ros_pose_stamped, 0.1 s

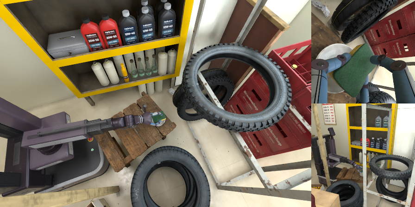R 801 -63 522, 85 6 -53, 32 -85 42, 46, tips 0 -37 147, 22 12 147, -26 19 148. Camera 650 -465 1553, 14 44 -89, 94 -34 -2
pose: {position: {x: 0.8009, y: -0.0625, z: 0.5219}, orientation: {x: 0.837, y: 0.255, z: 0.471, w: 0.110}}
gripper: {position: 0.0465}
thumb: {thumb_x: 0.0000, thumb_y: -0.0367, thumb_z: 0.1473}
index: {index_x: 0.0217, index_y: 0.0125, index_z: 0.1465}
middle: {middle_x: -0.0259, middle_y: 0.0187, middle_z: 0.1478}

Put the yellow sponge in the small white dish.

pose: {position: {x: 0.7952, y: -0.0540, z: 0.5026}, orientation: {x: 0.858, y: 0.262, z: 0.429, w: 0.100}}
gripper: {position: 0.0313}
thumb: {thumb_x: 0.0000, thumb_y: -0.0328, thumb_z: 0.1463}
index: {index_x: 0.0216, index_y: 0.0125, index_z: 0.1466}
middle: {middle_x: -0.0215, middle_y: 0.0120, middle_z: 0.1463}
